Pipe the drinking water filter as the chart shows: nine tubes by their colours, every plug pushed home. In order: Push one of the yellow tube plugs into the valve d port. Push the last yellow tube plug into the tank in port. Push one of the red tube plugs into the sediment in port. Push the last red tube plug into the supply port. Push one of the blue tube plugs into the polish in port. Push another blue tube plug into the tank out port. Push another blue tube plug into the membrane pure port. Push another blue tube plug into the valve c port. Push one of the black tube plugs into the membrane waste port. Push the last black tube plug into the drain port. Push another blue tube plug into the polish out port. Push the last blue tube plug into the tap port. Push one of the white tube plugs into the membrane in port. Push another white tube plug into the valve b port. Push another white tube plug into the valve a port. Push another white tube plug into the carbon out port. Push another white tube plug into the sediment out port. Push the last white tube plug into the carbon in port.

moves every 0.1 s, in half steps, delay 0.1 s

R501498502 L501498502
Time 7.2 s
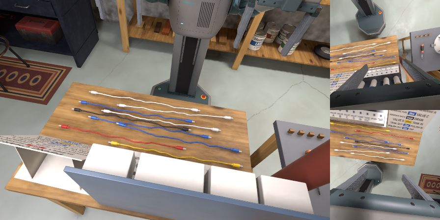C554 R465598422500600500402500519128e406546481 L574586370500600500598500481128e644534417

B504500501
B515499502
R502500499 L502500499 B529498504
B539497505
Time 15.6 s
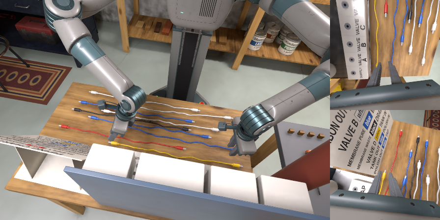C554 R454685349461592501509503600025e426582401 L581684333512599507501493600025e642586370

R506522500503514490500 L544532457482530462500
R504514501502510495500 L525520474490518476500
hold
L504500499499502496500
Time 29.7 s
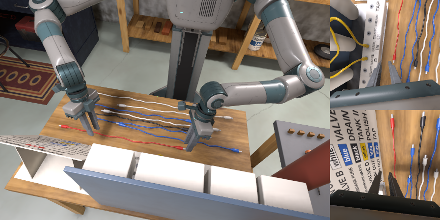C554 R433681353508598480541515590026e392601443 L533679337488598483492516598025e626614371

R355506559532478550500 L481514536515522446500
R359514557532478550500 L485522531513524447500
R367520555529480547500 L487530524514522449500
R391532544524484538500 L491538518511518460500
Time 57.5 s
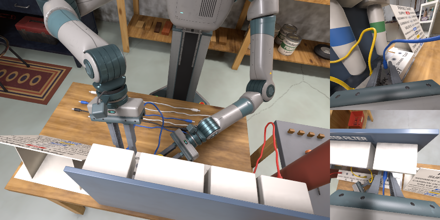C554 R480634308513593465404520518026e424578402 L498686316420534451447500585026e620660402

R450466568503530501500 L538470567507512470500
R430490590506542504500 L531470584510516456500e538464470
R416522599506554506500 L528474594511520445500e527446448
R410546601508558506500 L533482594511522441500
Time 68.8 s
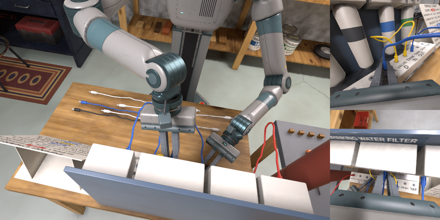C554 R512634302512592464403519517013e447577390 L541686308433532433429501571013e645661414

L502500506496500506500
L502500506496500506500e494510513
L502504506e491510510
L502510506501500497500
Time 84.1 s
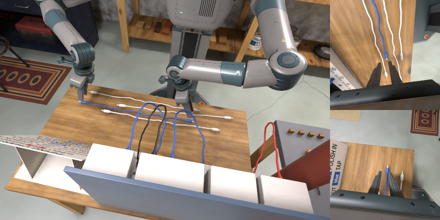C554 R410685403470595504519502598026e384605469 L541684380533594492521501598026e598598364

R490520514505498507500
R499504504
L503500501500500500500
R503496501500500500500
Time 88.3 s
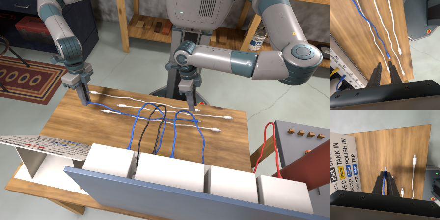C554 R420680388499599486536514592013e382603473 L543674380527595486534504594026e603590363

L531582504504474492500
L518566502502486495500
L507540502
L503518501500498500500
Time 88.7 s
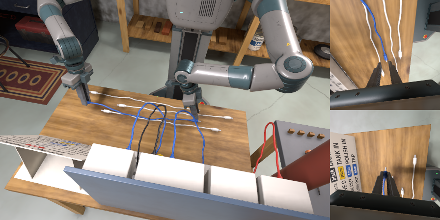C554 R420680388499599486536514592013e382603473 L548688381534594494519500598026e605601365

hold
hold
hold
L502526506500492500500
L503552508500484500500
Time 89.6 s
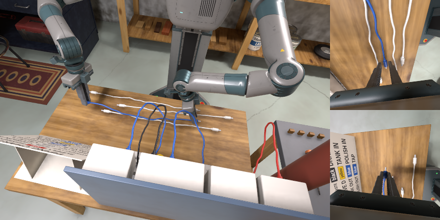C554 R420680388499599486536514592013e382603473 L548698381534594496511500599026e604609367

hold
L503502501
hold
L501498502500500500474
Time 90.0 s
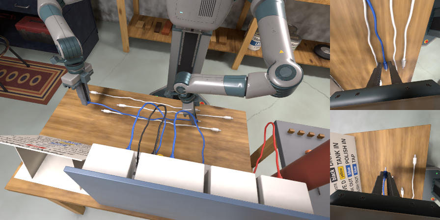C554 R420680388499599486536514592013e382603473 L549700381534594496511500599026e605610367

hold
hold
hold
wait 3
R509478495499502498500 L495468498499506503500
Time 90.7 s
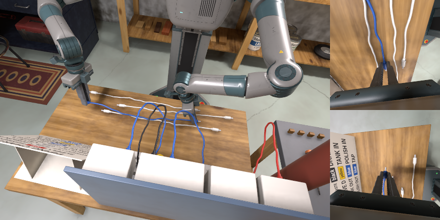C554 R420680388499599486536514592013e382603473 L548700381534594496511500599013e605610367

R516460486496502495500 L485434494497512503500
R529450469491506486500 L469398483494526508500
R539456453486510479500 L456380477493536509500
R549470439481514471500 L444372467491546511500
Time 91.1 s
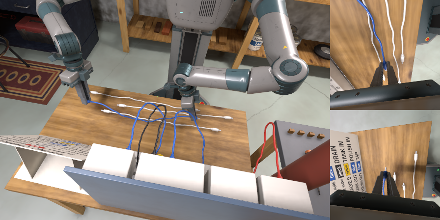C554 R423674385504598483539515591013e382602473 L545689380530595491521503598013e604604366

R555478428476516468500 L438370460489550512500e482402485
R559488426476518466500 L432372456490550514500e482398489
R560494424476518466500 L427372455490550514500e487404494
R560498424475518464500 L427374454490552514500
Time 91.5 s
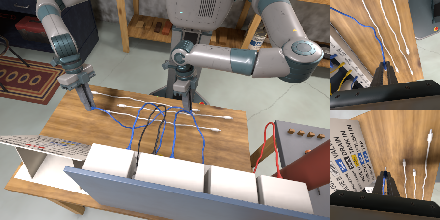C554 R432671372519593469551517584013e383604471 L533666372518596478548511587013e601587363

R560502424475518464500 L425376450490552514500
R559506427473518465500 L423380444489552517500
R559508427476518466500 L421384438489550517500
R559508427476518466500 L417390431489552517500
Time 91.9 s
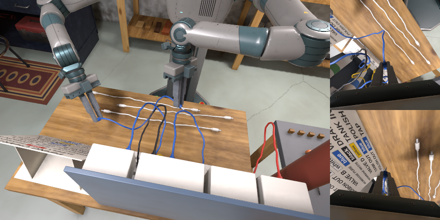C554 R442672359534582453563517576013e386610468 L520645363501595469571521567013e600572363

R561508426476518466500 L412400425488552515500
R562510428476518466500 L405418416489552517500
R562510430474518467500 L399436410489552517500
R566510433474518467500 L394456403487552517500
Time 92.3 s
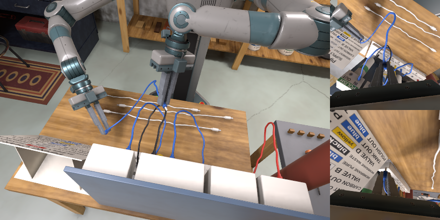C554 R453673345543566439574513566013e390620465 L503629350483593467586531541013e600564363

R566512435476518466500 L391472400487552517500
R566510435476518466500 L391488400487550517500
R560510435476518468500e558576473 L391502400487550517500
R548510437480516473500e555566470 L400520408488546515500
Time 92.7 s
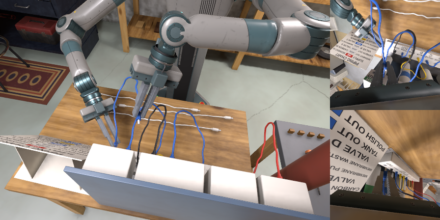C554 R463676333548547426582506557013e398633462 L484624332464588470591540510013e594567363

R537514443484512478500 L414538416488542515500
R526516453489508487500 L440548438491530511500
R517516464 L465550459494518508500
R511508482497502499500 L485534482
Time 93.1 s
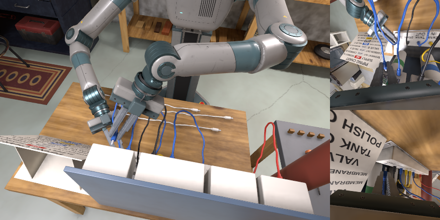C554 R469679323548534419586500551013e406643457 L469630319451584476587547487013e583577364

R506502494 L496518495
L501504502
hold
hold
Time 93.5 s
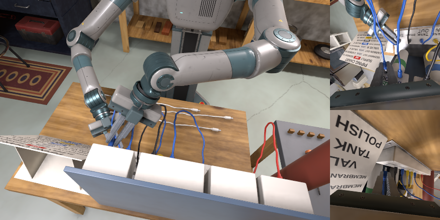C554 R470680321547533418587500550013e408644455 L468633317450583476586548485013e581580365

hold
hold
R505496502
R506496504
hold
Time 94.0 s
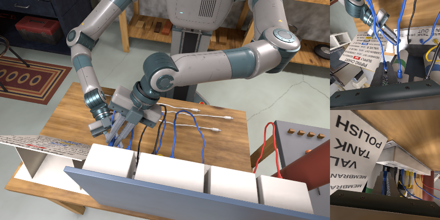C554 R470680321547533418587500550013e408644455 L468634317450583476586548485013e581580365

hold
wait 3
R503504501 L502496495497500499500
R503512501 L500496487
R503516501 L500496481
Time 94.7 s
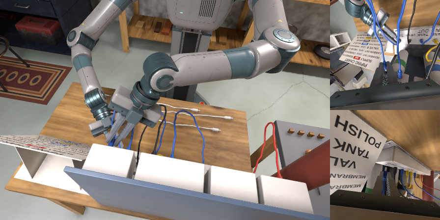C554 R470680321547533418587500550013e408644455 L468634317450583476587548485013e581580365

R501516504 L500496481
R501516504 L500496483
R501518504 L500496481498498501500
R503524503503500501500 L498498475496498501500
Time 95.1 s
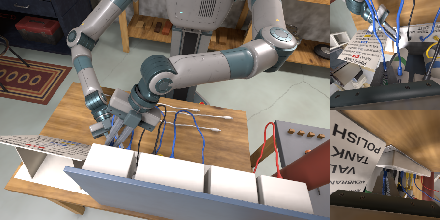C554 R470683321547533418587500550013e408644455 L467633314451583475587547484013e578580365

R503528503507500502500 L496498472494498502500
R503530503508500504500 L498498471492496503500
R503536503 L498498469
R503534503508500504500 L498496475
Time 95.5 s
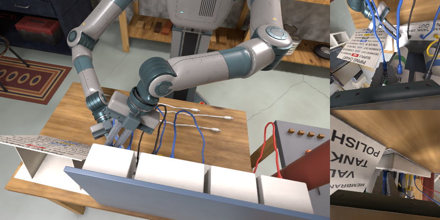C554 R470685321547533418587500550013e409644454 L467634311451583475587547485013e576581366

hold
hold
R503526503508498504500
hold
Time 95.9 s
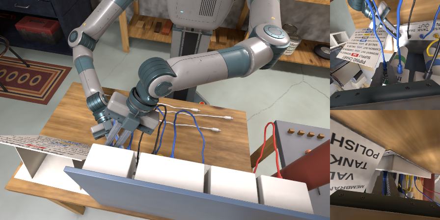C554 R470686321546533418587500549013e410645453 L467633311451584475587546485013e575581367

hold
R503512503504498501500 L500496489497498503500
R503500503502498499513 L502498499499500503513
R503496503 L503498501
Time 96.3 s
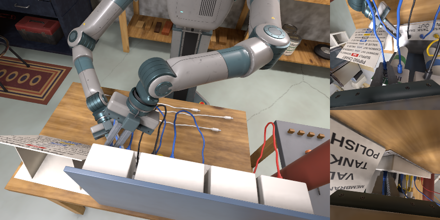C554 R470686321547533418587500550014e409644453 L467633311451584475587547485014e575581367

R503492501500500500500 L503498508
hold
R505490509 L508488510
R497484528 L520474521500496500500
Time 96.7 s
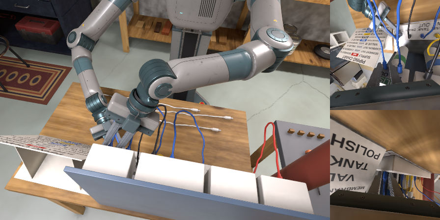C554 R470686321547533418587500550026e409644454 L467634310450583475587547485026e577580366

R491478554501498502500 L533456535501490497500
R496474586505494509500 L550444565504478494500
R504474609513490519500 L561446595507468491500
R493484619519486531500 L569466620510458486500
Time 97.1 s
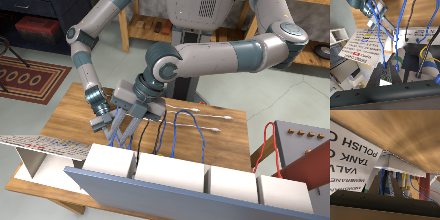C554 R468683331548536420586501552026e406644461 L472627318454584472589546492026e583576364

R471492616526482538500 L575486631510454486500
R451500608530478543500 L580510631512452485500
R437504605532476544500e431394515 L585526627512452485500
R431504600533476546500e442398510 L591542621511452483500
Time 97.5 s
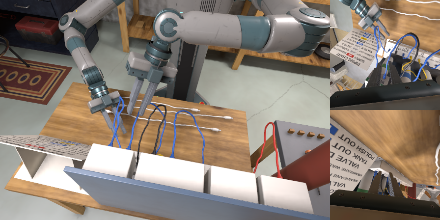C554 R463682351545558432578511561026e397636472 L485625340469589466590539520026e591566364

R427504602533476546500 L598552616511452483500
R427502600533476546500 L603562608511450483500
R425502600533476546500 L607570600514450485500
R425500600533476546500 L607578594514450485500
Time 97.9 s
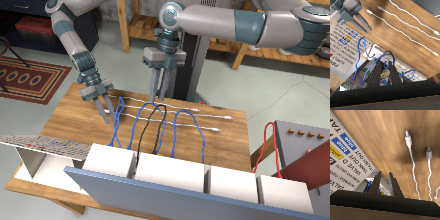C554 R450683368534580451565518574026e388620475 L502634359487593464583529547026e593565364

R425500600533476546500 L607584590513450483500e499540496
R425500600535476545500 L604588587511450483500e497546497
R427498602535476545500 L604590585511450483500e503554497
R428496603533476546500 L603594583511450483500
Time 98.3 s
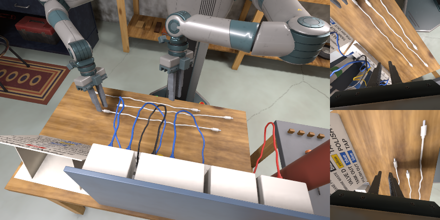C554 R437683385515594471549518585026e384610477 L520648374506595470567519572026e594571363

R433494606533476546500 L602596581511450483500
R436490607533476546500 L597598578511450483500
R441492610533478546500 L592602576512450485500
R447500609533478546500 L586606570510452486500
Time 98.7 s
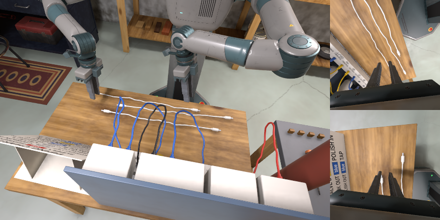C554 R425682404492599490532512594026e382605479 L537666388522595480544508590026e596583363

R453510603532480542500 L576608560508456487500
R467530581524484534500 L556600546507466489500
R481544555518488521500 L538586529506478494500
R493538530510494511500 L520554516503488497500
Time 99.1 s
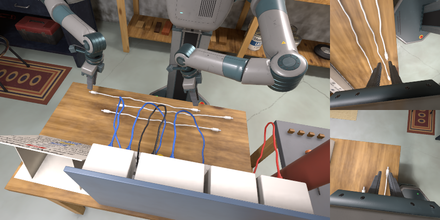C554 R418685420470595504519502598026e382606480 L550684397533594492521501598026e600600364

R498520513
hold
L501500502
hold
hold
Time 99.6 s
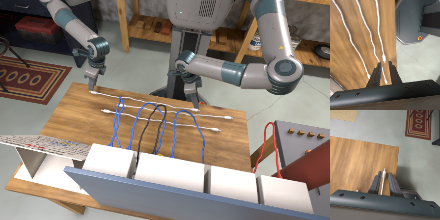C554 R417689422467594506517500598026e383609479 L551689399534594494517500599026e601605366

hold
hold
hold
R500498500
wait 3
R502526499 L502526499501502502500
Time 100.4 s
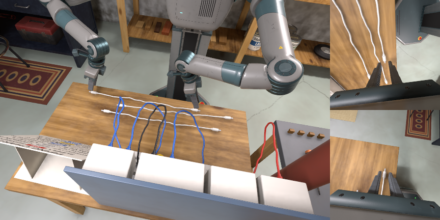C554 R417689422467594506517500598026e383609479 L551689399534594494517500599026e601605366

R501552497499502503500 L499552498
R502560499 L501560497
R502546499 L500546500
R503528501 L500528500
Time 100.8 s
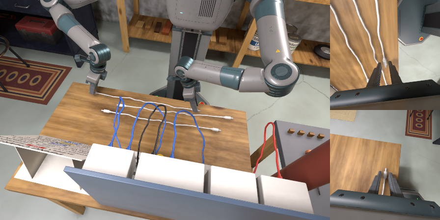C554 R417697422466594506518500598026e384612478 L551697398534594494518500598026e601609367

R503516501 L501518502
hold
hold
hold
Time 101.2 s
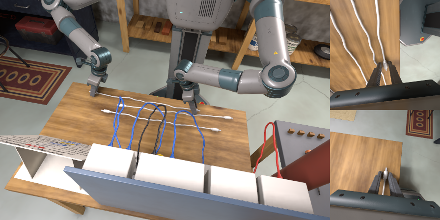C554 R417700422466594506518500598026e385614478 L551700398534594494518500598026e601612368

R501498502500500500474 L503498501500500500474
hold
hold
hold
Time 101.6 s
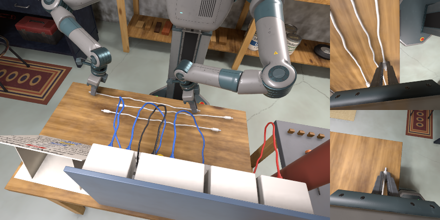C554 R417701422466594506518500598013e385614478 L551700398534594494518500598013e601612368

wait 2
R509466497499496498500 L502476499498498505500
R518432492497492499500 L501452497494496508500e518464490
R536398477497480497500 L504432488491490518500
R555384464497472497500 L510430480488484525500
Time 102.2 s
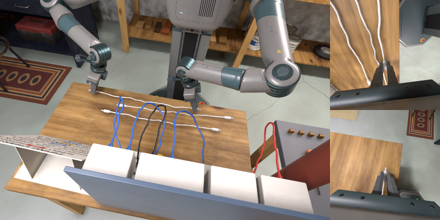C554 R418694421466594504515501599013e384612478 L551696397531595493516502599013e603610367

R575384448497464497500 L517434462485478535500
R588388438495460498500e517500416 L523440450483476538500
R596396429495458498500 L527452438482476540500
R600402423494458496500 L529464431482476540500
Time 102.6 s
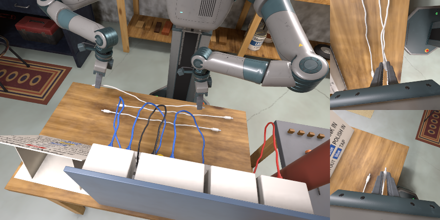C554 R431674411469595494494504600013e385610470 L553684390512598487502513599013e618602366

R604410421494460496500 L528474427482476540500
R607414418494458496500 L526480423482476540500
R608416416494458496500e547464374 L524484422480476539500
R608418414494458496500e543418375 L520486419480476541500
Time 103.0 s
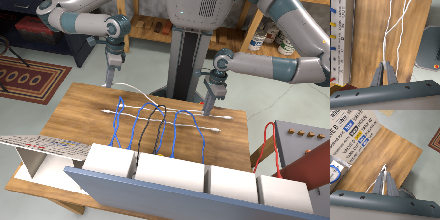C554 R449658397474595484469508595013e392611450 L557680377491597477483521596013e642600372

R608418414494458496500e540382382 L514486419480476541500
R607420412494458494500e542372396 L510488418480476541500e580516555
R604420411495458493500e549394411 L501488419480474541500e568524550
R601422408494460494500e557426421 L499490418480474541500e555532549
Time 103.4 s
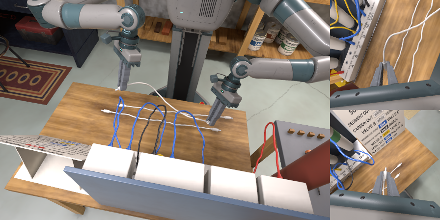C554 R467645381481595475446511583013e400594428 L560678363473589464464525590013e659602381

R601426406494458494500 L494492417480476541500e546538546
R601430401494458494500 L495494417480476541500e537544544
R600436393494458494500 L495494417480476541500e529546541
R596446392492460494500 L496494421480476539500e521556541
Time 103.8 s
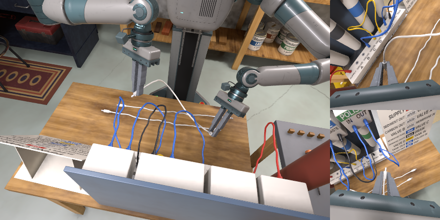C554 R485632363492595469427515567013e410583414 L559677348460576450445523580013e668607389

R579462409492466494500 L494496434484480533500e512576547
R559474431492474496500 L494496451488486525500e506602559
R543484447495480498500 L495498461490488520500e498622573
R539486453497484497500 L497498467489488518500e486632581
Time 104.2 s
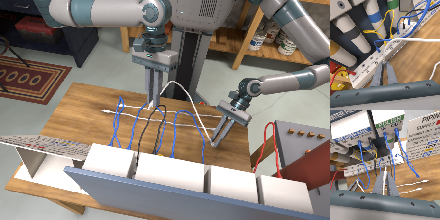C554 R498626347500594465416519551013e421579405 L558676336452564439433518572013e671619397

R540488450497482497500 L498498465489488518500e471638588
R547490441497480497500 L499498460488486521500e451648597
R553492433495478498500 L501500453489484523500e432650602
R557494425494476496500 L502502451487482524500e415644602
